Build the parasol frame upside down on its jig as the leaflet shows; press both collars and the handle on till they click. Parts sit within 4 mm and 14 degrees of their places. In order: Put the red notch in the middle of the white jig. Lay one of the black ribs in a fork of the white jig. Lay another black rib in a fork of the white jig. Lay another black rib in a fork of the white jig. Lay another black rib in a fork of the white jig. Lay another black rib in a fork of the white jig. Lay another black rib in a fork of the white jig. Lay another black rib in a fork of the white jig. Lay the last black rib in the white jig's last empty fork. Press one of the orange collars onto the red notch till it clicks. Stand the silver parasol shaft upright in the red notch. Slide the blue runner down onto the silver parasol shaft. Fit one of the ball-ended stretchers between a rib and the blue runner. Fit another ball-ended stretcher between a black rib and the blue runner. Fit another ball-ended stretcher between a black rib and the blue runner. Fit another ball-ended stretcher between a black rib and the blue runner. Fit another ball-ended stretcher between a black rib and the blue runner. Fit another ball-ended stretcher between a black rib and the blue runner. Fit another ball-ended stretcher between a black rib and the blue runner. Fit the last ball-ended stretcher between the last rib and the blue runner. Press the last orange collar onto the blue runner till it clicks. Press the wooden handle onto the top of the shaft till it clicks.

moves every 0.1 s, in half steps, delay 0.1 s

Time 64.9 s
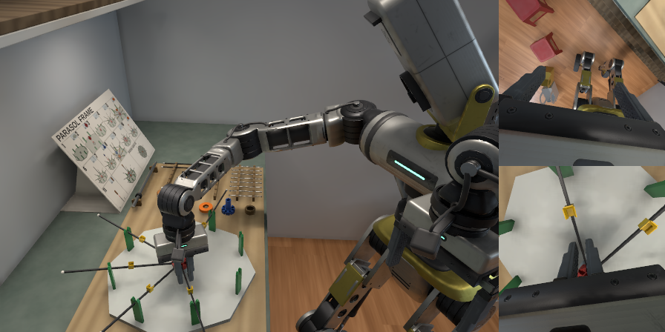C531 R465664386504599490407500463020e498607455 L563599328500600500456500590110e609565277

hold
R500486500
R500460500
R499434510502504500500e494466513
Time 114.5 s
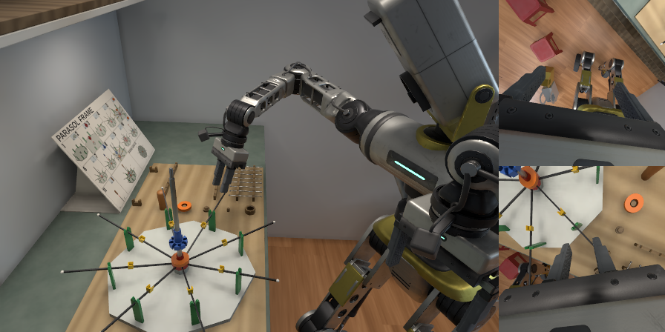C531 R483640449477595481451505587034e537580515 L563599328500600500456500590110e609565277

R558532603518548469500e541452507
R548526588512542472500
R540526573509536477500
R537530564505532479500
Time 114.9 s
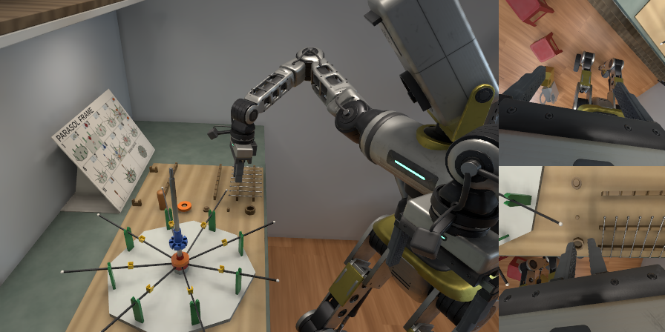C531 R494646469494600498483501599020e547568517 L563599328500600500457500590110e609565277

R529548553504526481500
R521572540502518486500
R513580522501512492500
R505566509
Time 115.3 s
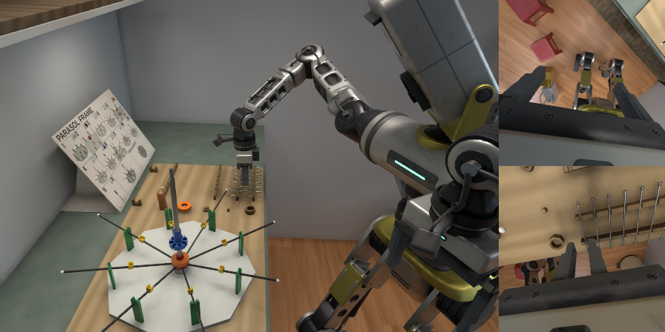C531 R500658480506600500501500600020e547566517 L563599328500600500456500590110e610565277

R502542502
R500518500
hold
hold
